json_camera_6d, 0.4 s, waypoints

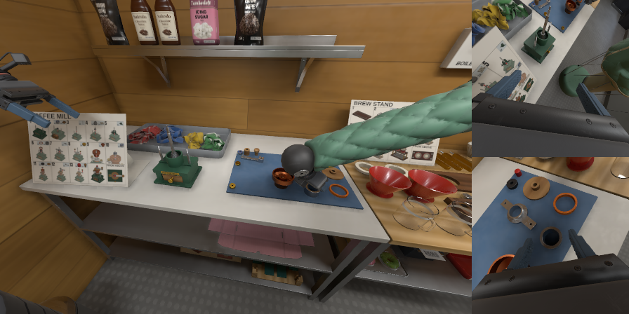R 288 92 583, 57 40 72, 53 49 -69, 70. L -525 -118 471, 69 57 45, 21 43 -88, 110. Camera 487, 0 -82 -58
{"right": {"position": [0.288, 0.092, 0.583], "rotation": [0.628, -0.776, -0.064, 0.532, 0.487, -0.692], "gripper": 0.070}, "left": {"position": [-0.525, -0.118, 0.471], "rotation": [0.692, -0.700, -0.174, 0.214, 0.429, -0.877], "gripper": 0.110}}

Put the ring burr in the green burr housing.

{"right": {"position": [0.301, 0.113, 0.610], "rotation": [0.628, -0.776, -0.064, 0.532, 0.487, -0.692], "gripper": 0.070}, "left": {"position": [-0.525, -0.118, 0.471], "rotation": [0.693, -0.700, -0.174, 0.214, 0.430, -0.877], "gripper": 0.110}}
